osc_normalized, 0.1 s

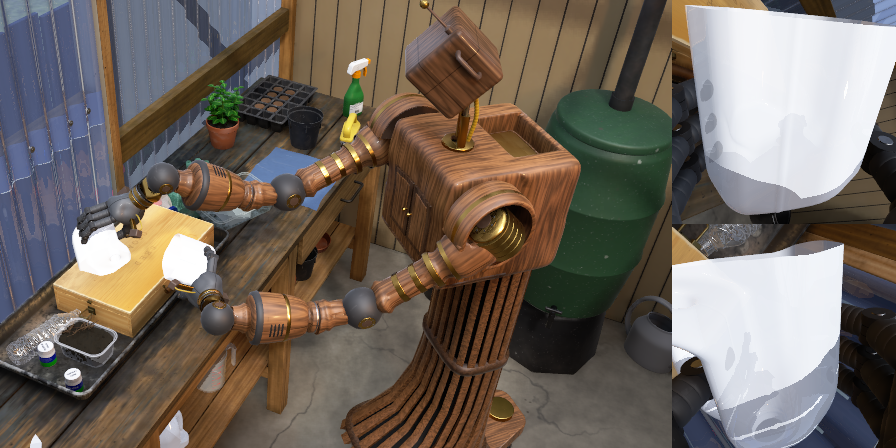R 892 -217 278, 71 -15 -69, 71 22 67, 62, tips 0 -43 144, 23 37 146, 0 37 147, -23 37 146. L 669 -109 203, -5 -98 -20, -51 -15 85, 90, tips 0 55 145, 23 -53 147, 0 -53 147, -23 -50 147. Camera 1011 1362 1504, -35 -72 -60, -92 38 8

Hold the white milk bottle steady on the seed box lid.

[-0.023, -0.048, -0.044, 0.115, -0.043, -0.180, 0.26, 0.000, 0.000, 0.000, 0.000, 0.000, 0.000, 0.000, 0.000, 0.000, 0.000, 0.000, 0.000, 0.044, -0.002, 0.008, -0.013, -0.019, 0.038, -0.19, 0.000, 0.000, 0.000, 0.000, 0.000, 0.000, 0.000, 0.000, 0.000, 0.000, 0.000, 0.000]
